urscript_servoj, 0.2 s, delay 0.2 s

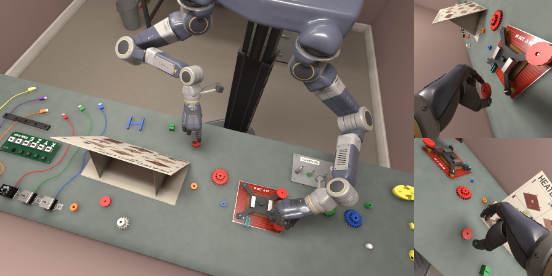R joints 49 60 -110 131 25 -73 56, 340 -51 113, 0 0 -100, 85 53 0, 62, tips 15 9 125, 24 85 126, 6 85 125, -10 41 66, -21 39 59. L joints 88 56 -83 85 93 -61 -103, 495 386 97, 54 13 -83, -24 97 0, 23, tips 15 -19 124, 15 -71 125, 7 -45 63, -10 -42 56, -22 -42 51. Torso joints 621. Base. Camera 726 193 921, -42 -21 -88, -50 86 3
servoj([0.8604, 1.0537, -1.9130, 2.2778, 0.4392, -1.2821, 0.9707]) # right
rq_move(91) # right
set_thumb([0.015, 0.009, 0.125]) # right
set_index([0.024, 0.085, 0.126]) # right
set_middle([0.006, 0.085, 0.125]) # right
set_ring([-0.010, 0.041, 0.066]) # right
set_little([-0.021, 0.039, 0.059]) # right
servoj([1.5360, 0.9758, -1.4513, 1.4890, 1.6245, -1.0654, -1.7932]) # left
rq_move(193) # left
set_thumb([0.015, -0.019, 0.124]) # left
set_index([0.015, -0.071, 0.125]) # left
set_middle([0.007, -0.045, 0.063]) # left
set_ring([-0.010, -0.042, 0.056]) # left
set_little([-0.022, -0.042, 0.051]) # left
set_torso([0.621])
set_base([0.000, 0.000, 0.0000])

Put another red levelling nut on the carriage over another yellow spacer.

rq_move(90) # right
set_thumb([0.015, 0.008, 0.125]) # right
set_index([0.024, 0.086, 0.126]) # right
set_ring([-0.010, 0.040, 0.066]) # right
servoj([1.5716, 0.9209, -1.4635, 1.4157, 1.6308, -1.0858, -1.9210]) # left
rq_move(231) # left
set_thumb([0.016, -0.025, 0.123]) # left
set_index([0.016, -0.065, 0.124]) # left
set_ring([-0.011, -0.043, 0.056]) # left
set_little([-0.021, -0.041, 0.051]) # left
set_base([0.000, 0.000, 0.0002])
